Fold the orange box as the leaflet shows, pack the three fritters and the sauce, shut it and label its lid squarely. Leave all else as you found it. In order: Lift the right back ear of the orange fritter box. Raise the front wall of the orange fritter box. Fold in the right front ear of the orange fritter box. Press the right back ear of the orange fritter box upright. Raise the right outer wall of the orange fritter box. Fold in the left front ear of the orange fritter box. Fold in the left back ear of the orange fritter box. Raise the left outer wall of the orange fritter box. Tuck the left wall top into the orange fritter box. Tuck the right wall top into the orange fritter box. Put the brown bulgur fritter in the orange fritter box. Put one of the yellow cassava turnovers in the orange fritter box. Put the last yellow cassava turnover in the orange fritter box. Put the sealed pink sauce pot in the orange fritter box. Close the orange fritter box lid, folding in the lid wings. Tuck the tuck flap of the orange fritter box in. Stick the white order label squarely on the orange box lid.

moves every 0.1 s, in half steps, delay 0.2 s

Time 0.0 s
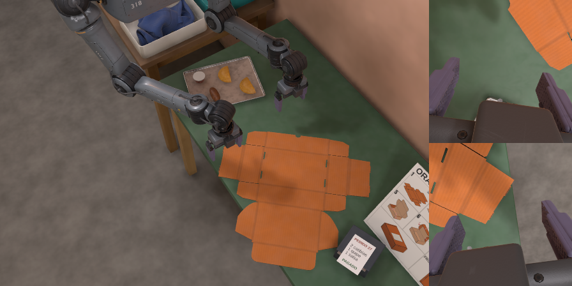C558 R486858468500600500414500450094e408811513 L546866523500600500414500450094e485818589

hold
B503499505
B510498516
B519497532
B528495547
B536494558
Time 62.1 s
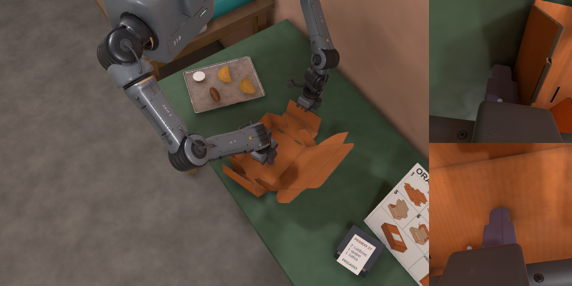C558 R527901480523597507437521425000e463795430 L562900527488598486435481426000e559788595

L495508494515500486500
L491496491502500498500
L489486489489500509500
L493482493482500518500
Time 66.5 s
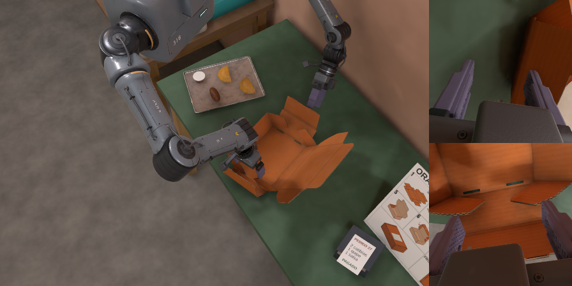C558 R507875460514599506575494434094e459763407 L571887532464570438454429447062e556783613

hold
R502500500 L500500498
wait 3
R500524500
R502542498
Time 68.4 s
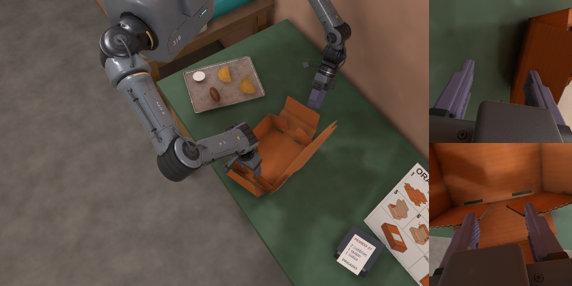C558 R507884463513599508576496435051e460770411 L571887531464570438454429447062e556784613

R494530497500500504492
R493526495498502502492
R494522497498500502492
hold
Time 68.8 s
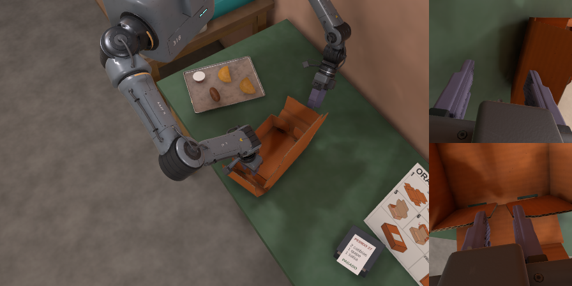C558 R508886464510599511576500435027e461771412 L571887532464570438454429447062e556784613

hold
hold
L487500487
L471502469
L455502450
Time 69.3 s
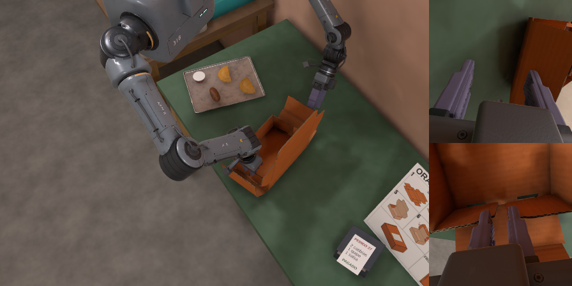C558 R507887464510599511576500435020e461772412 L571887531464570438454429447062e556784613

L445500439500498498500
L441494436
L439488434
L441480436
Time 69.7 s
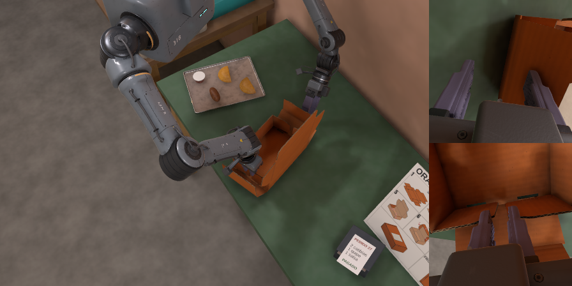C558 R507887464510599511576500435020e461772412 L562887522465570438454429447062e555787612

L443478440500500500505e502508484
Re506502503 L464486462501498494500
L486496485505494485500
L494502497506492483500
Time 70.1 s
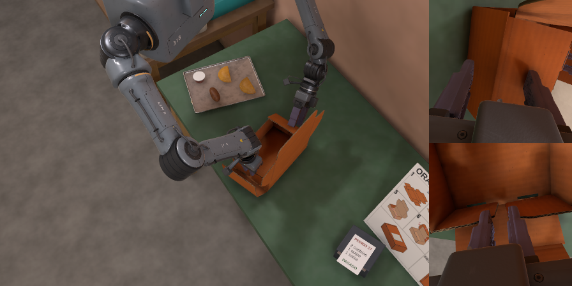C558 R507887464510599511576500435020e461771412 L548882506466570438453430446061e554790609

L494504497506494483500
L496504498506494483500
L496506498506494483500
L494508499506494483500
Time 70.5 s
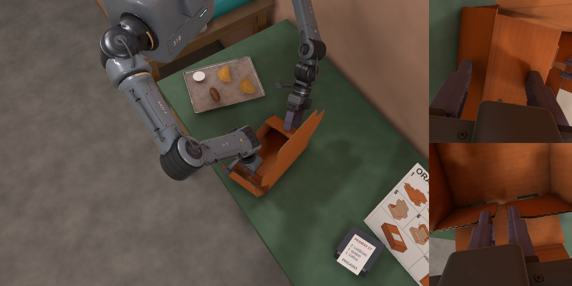C558 R507887464509599511576500435020e462771412 L547883505478577440448439441067e553790611

L494508497506494481500
L496512496509492475500
L496516496513492470494
L496518498515494468500
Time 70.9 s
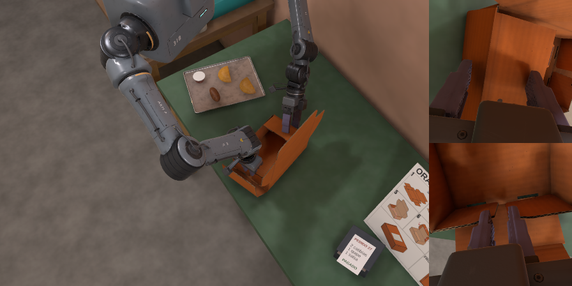C558 R507887464509599511576500435020e462771412 L546884504493582443443450435067e551792611

L496518500517494468486
L498516502515496474500
L498512502512498481500
L498512502508498483500
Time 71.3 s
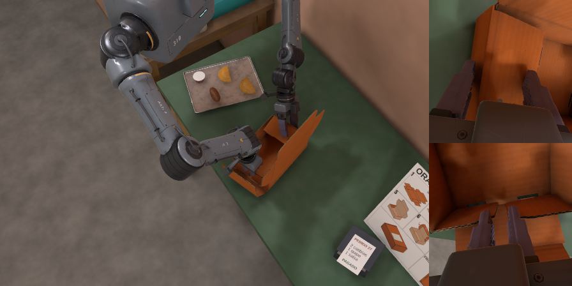C558 R507887464509599511576500435020e462771412 L546887503516587453437472427053e549797607

L498510502510500483490
L502512504514500478500e499510472
L500516502516500476490e500512464
L503522506512500483490e499510470
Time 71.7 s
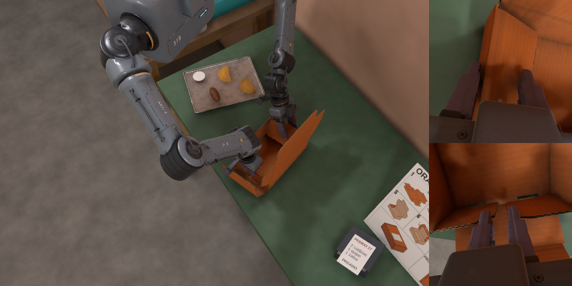C558 R507887464509599511576500435020e462771412 L546889504529587460435487425043e548799603

L496526502505500493495
L489528509
L481528514500500502475
L483522514
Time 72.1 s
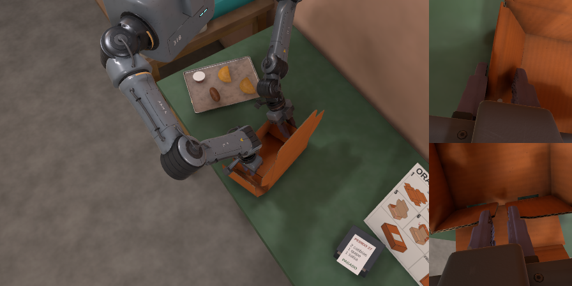C558 R508887464509599511576500435020e462771412 L547892506539586467435500424032e548800599

L485518512
L487518513
L490516515
R494512497498502500500 L494516517
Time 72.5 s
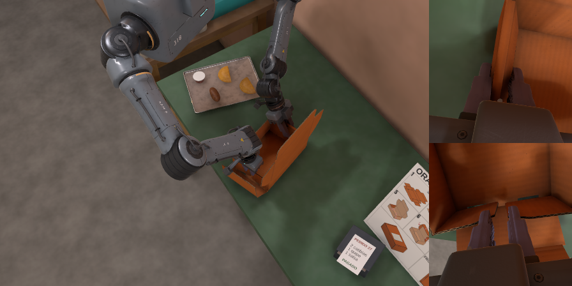C558 R508887464509599512576500435020e462771412 L547894507538586465435498424023e548800601

L496516517
R494512499 L496514517
L496514517
hold
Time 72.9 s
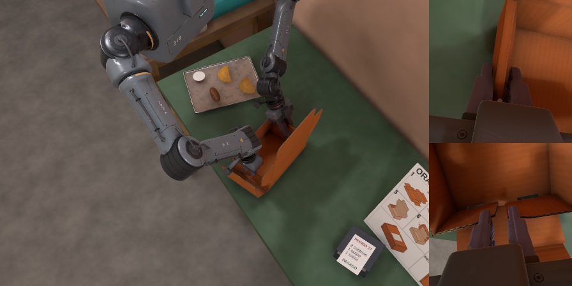C558 R508887464510599511576500434020e462771412 L547893507537585463435496425019e548799602

hold
L497516514512500497508
hold
L497520514
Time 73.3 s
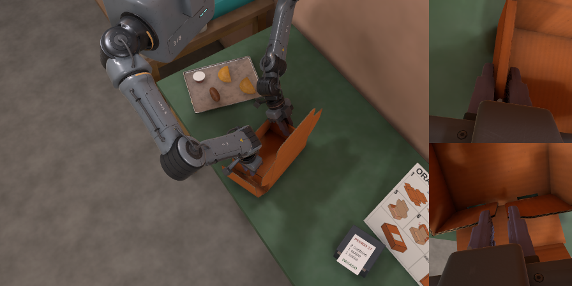C558 R507887464510599511576500434020e462771412 L547893507537585463435496425018e548799602

hold
L497520514510500497508
hold
L497518512506502499508
hold
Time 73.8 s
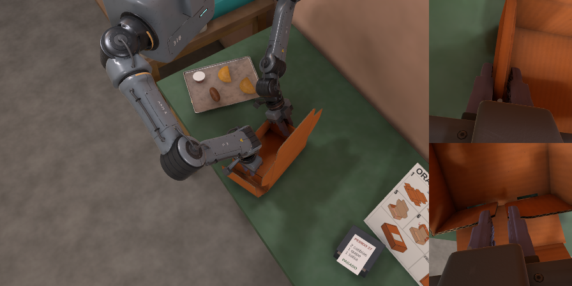C558 R507887464510599511575500434020e462771412 L547894508538586465435498424020e547800601

L497514512504500500508
hold
hold
hold
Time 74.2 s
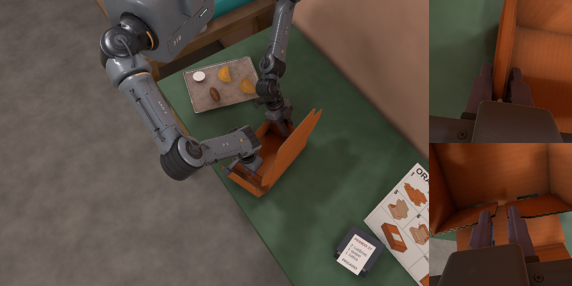C558 R507887463510599511575500434020e462771412 L546895508538586465435498424021e547800601

L499508512504500500490
hold
L499506510
hold
L501504510506502499491
L501504510506502497491
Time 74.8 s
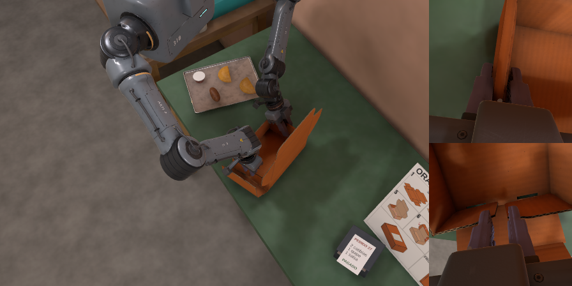C558 R507887463510599511575500434020e462771412 L546895508538586465435498424019e547800601

L501502508
hold
hold
L501504506504502498508
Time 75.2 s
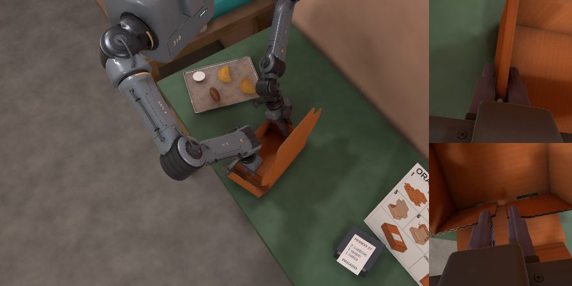C558 R507887463510599511575500434020e462771412 L546895508538586466435498424016e547800602

L501506506
L501508506
L501510506
hold
L501510506502500500508
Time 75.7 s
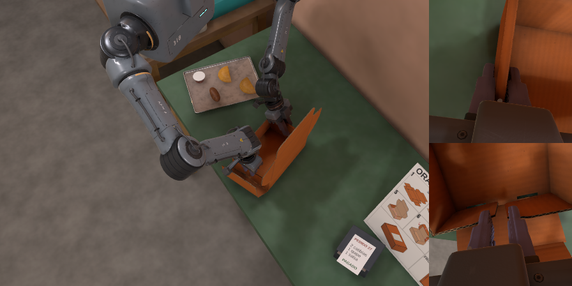C558 R507887463510599511575500434020e462771412 L546895508538586466435499424017e547800601

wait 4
L501508506502502500490
L501506506
hold
L501504506
hold
L500502504
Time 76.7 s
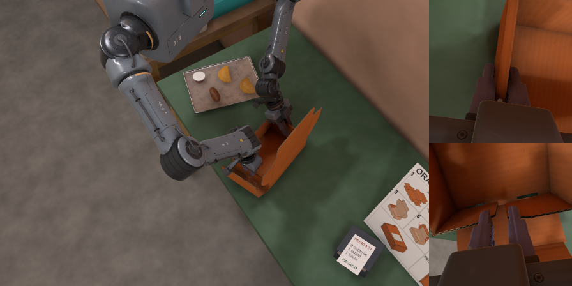C558 R507887463510599511575500434020e462771412 L546895509537586466435498424015e547800602

hold
L498500504
L498500502
hold
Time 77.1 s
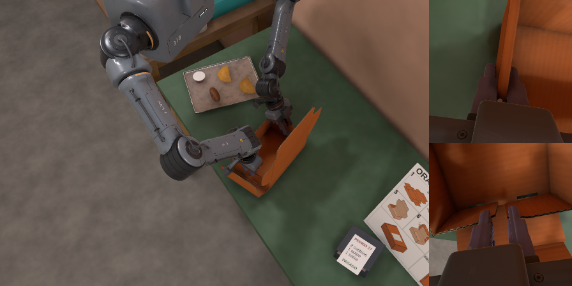C558 R507887464510599511575500434020e462771412 L547895509538586467435500424013e547800601

hold
L498506502500504500507
L498510502
L498516502
L498522502
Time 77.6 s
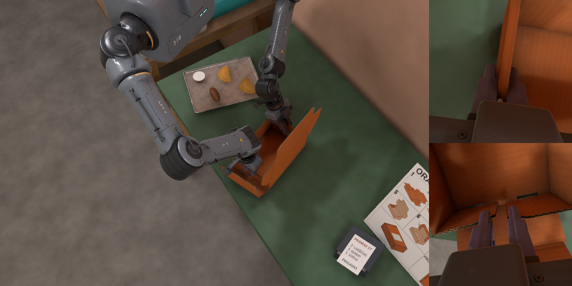C558 R507887464510599511575500434020e462771412 L547895509539586468436500424014e547800601

L498528502500502502507e501504488
L498532502
L498530500
L496530502
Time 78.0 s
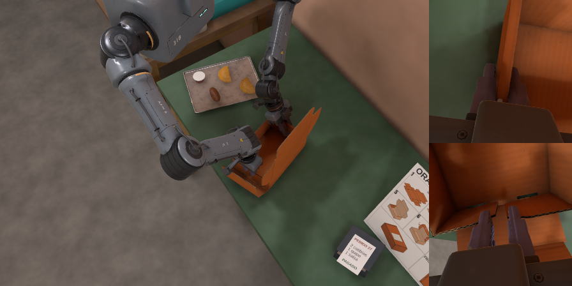C558 R507887464510599511575500434020e462771412 L547898509539586468436500423015e547801600

L496528502
L496528502
L498528500498504498500
hold
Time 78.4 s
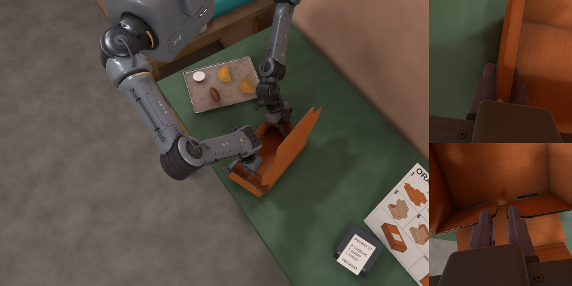C558 R508887464510599511575500434020e462771412 L547899509537587469436500423015e546802599

hold
R494466497500500502510 L498520500
R491422495502504502500 L498516500
R491402495514526501500e457448458 L498510500
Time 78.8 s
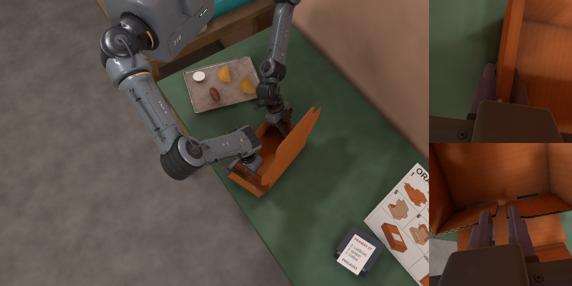C558 R507884463509599511575500434022e461770411 L546900509537588469435500424014e546802599

R485402492528548503500e427456451 L500506500
R474414479535556504500e398464450
R466432465536560502530e377474457
R455460450536560502500e362480466
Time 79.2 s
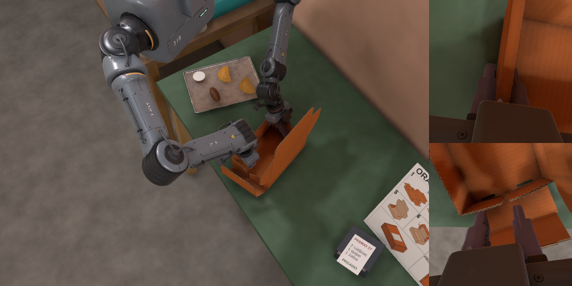C558 R505865462512597522557511419030e452762404 L546900509537588468434500424014e546802599

R445488439536560502500
R443514436536560502500
R448536441534558502500
R461556450534558502500
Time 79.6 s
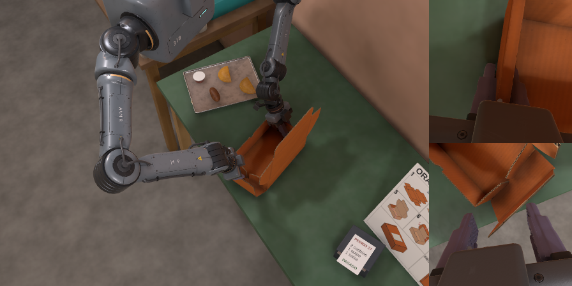C558 R495859450525589539516536408060e423758396 L546900509537588468434500425014e546802599

R474570459534558502500
R491580475534558502500
R509586489532558503500
R516574498526546501500e516556516
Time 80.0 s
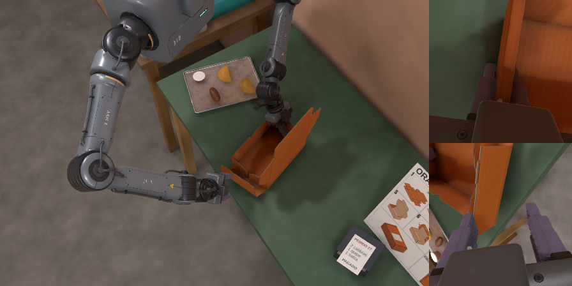C558 R487874439545576546472561426060e405765400 L546900509536588468434500425014e546802599

R512554501520532500500e516542514
R506530501510518501500
hold
hold
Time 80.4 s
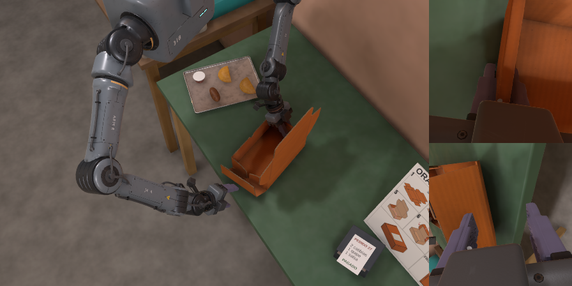C558 R490886439556570545454571446060e407773402 L546899509537587468434500424014e546802599

hold
R512500515
R525500532
R537502550
R544500560500498500500
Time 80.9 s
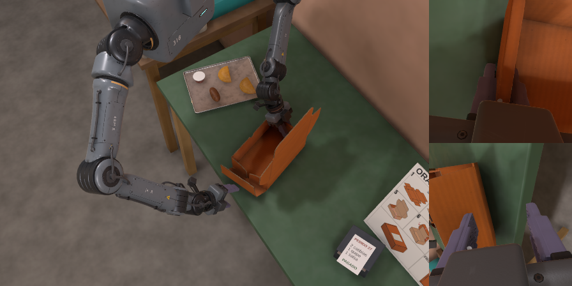C558 R491886440556570544454571446060e408775403 L546900509536588468434500425014e546801599

R551494565
R551488565e541518506
R551482565e543514506
R546480559498500500506e539514506
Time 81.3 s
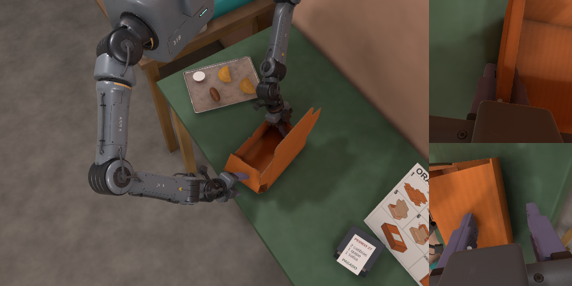C558 R501886452556570545454571446060e414780404 L546900509536588468434500425014e546802599

R530488539492502501500
R512498515486506501500
R503502506482508504500
R503504506482508504506
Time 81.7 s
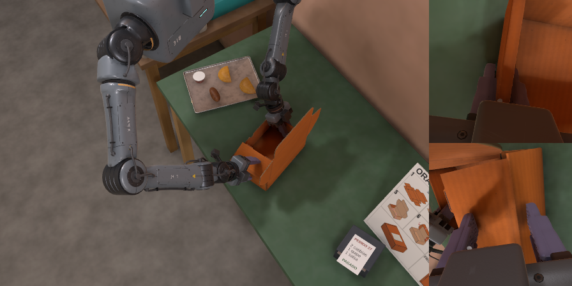C558 R511882464556572541453568444060e422783406 L546900509537588468434500424014e546802599

R505504506482508504500
R503506506482506504500
R503506506482506504500
R501508506480506504500
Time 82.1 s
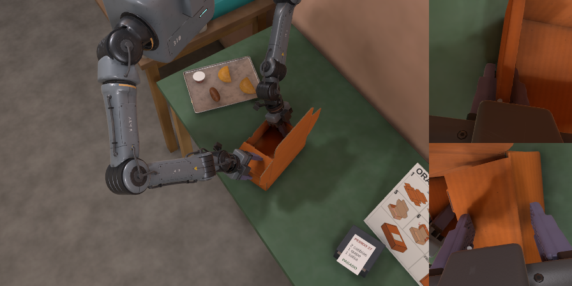C558 R511883465556578527448559438068e424784407 L546900509537588468434500425014e546802599

R501512506474508505500
R501518506469508507492e534520519
R500520504467506510500e542522522
R500518502467504511484e543524524
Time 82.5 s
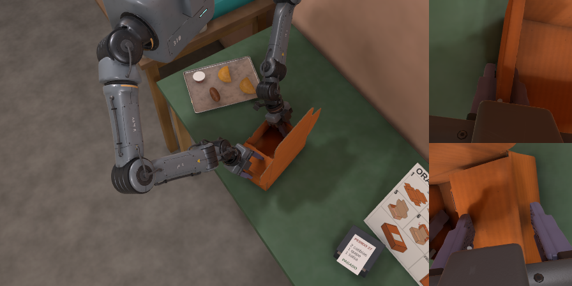C558 R512885466554583510442545432068e429788410 L546900509537588468434500425014e546802599

R498514500473504511500e535522523 L500506502
R498510500479502508500e526516519
R500510502483502506500e524516520
R498512502483502508490
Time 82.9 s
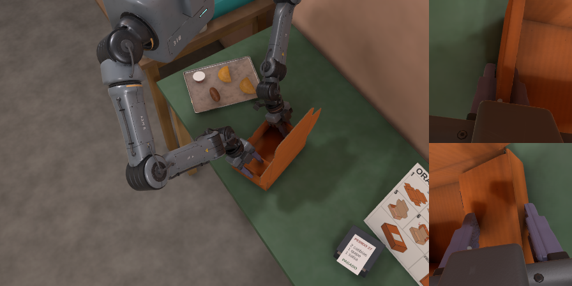C558 R512888466548587490438526426053e435792413 L546900509537588468434500424014e546802600

R496514500477500510500
R498518502475500513490
R496524500483500510490
R496526504494500505494
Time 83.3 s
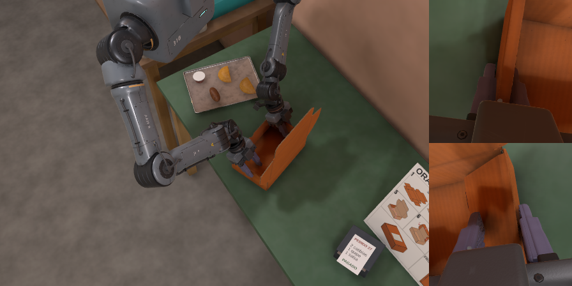C558 R511889465541587472436506424039e441797420 L546900509537588469435500424014e546801600

R489530511500500500497
R484530518502500500475
R486520516
R489512509
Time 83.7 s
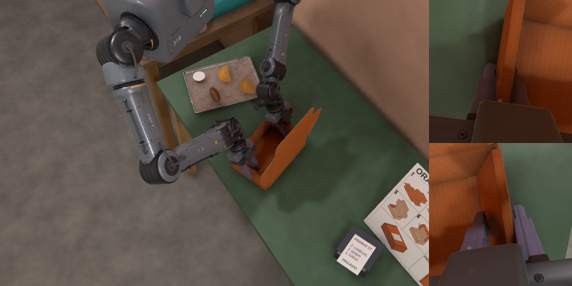C558 R509894465539586467435500424032e443799422 L547900509537587468434500425014e546801600

R492506501
R492504501
R490504499
R490504497
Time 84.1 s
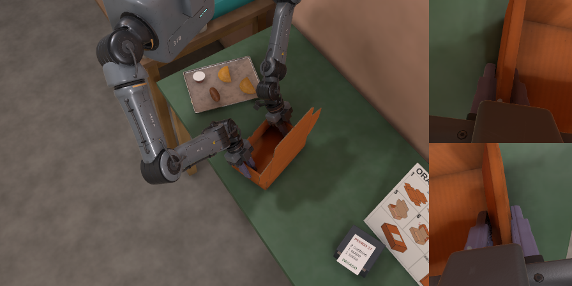C558 R508895465540586468435502424024e443798421 L547899509537587468434500425014e547801600

hold
R492504499 L498508498498498496507
R492504499
hold
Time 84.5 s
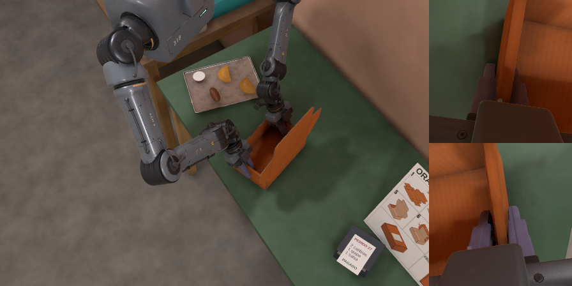C558 R508894465541586470436504424019e443796420 L547899509537587468434500425014e547801600

hold
hold
hold
hold
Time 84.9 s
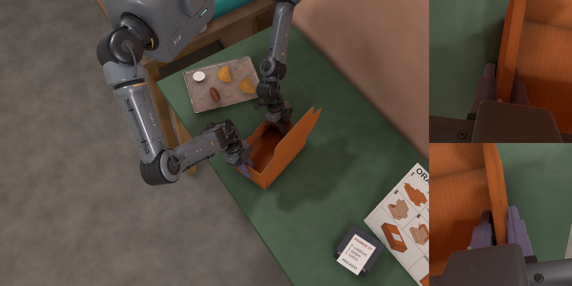C558 R507894465541586469436504424018e443796420 L547899509537587468434500425014e547801600

R492508499495500507508
R492510499
R494510499
R494510501
hold
